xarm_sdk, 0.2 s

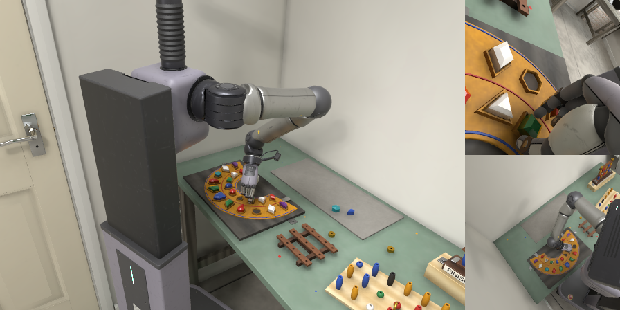R 268 -112 794, 0 1 -100, -90 -43 0, 15, tips 13 20 104, 13 59 105, 5 36 61, -8 34 53. Base. Camera -570 -684 1527, 69 54 -49, 62 -78 1
arm.set_servo_cartesian([268.3, -112.0, 793.7, -179.8, 0.6, -64.4])
arm.set_gripper_position(155)
arm.move_thumb(12.6, 20.2, 104.2)
arm.move_index(12.6, 58.6, 105.2)
arm.move_middle(5.3, 36.4, 60.5)
arm.move_ring(-8.3, 34.0, 53.1)
base.move(0.0, 0.0, 0.0)

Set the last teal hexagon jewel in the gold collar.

arm.set_servo_cartesian([268.8, -112.8, 802.2, -179.8, 0.6, -64.5])
arm.set_gripper_position(157)
arm.move_thumb(13.0, 19.8, 104.2)
arm.move_index(12.3, 58.2, 105.2)
arm.move_middle(5.3, 36.5, 62.1)
arm.move_ring(-8.3, 33.5, 55.4)
base.move(-0.1, 0.1, 0.0)
